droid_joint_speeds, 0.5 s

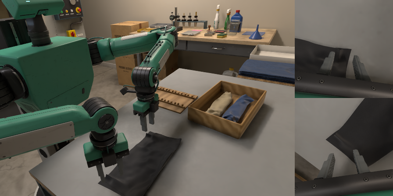R joints 103 48 -105 114 -84 82 -76, 525 -214 58, -1 -1 -100, 63 77 -1, 43. L joints 100 26 -101 110 95 -80 79, 504 48 51, 1 0 -100, 7 100 0, 43. Torso joints 500. Base. Camera 827 -490 514, -45 76 -48, 88 48 -6

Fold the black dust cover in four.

[-0.01, -0.06, 0.02, -0.14, 0.02, 0.02, 0.65, 0.61, 0.00, -0.02, 0.01, 0.00, 0.01, 0.00, 0.02, 0.61, 0.000, 0.000, 0.000, 0.000]
